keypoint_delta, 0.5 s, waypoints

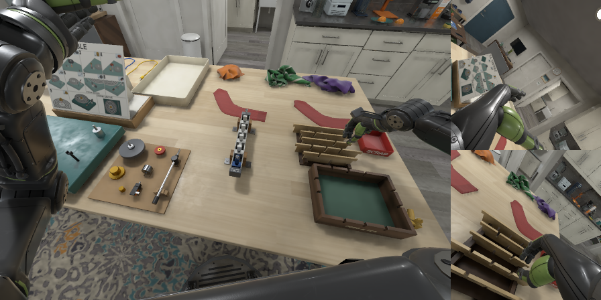R 469 470 444, -1 100 0, 22 0 98, 16, tips 15 32 125, 24 62 126, 6 62 126, -10 40 66, -21 39 59. L -207 50 380, 56 -8 82, 82 -2 -57, 96, tips 15 12 123, 21 -106 124, 4 -106 125, -13 -107 122, -28 -104 102. Base. Head -8 50. Camera 579, 0 77 63, 100 0 0

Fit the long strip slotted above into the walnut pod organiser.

R503501499498500497500500505t500500500r500500500l500500500 L504499499499500501499500500 B504508497
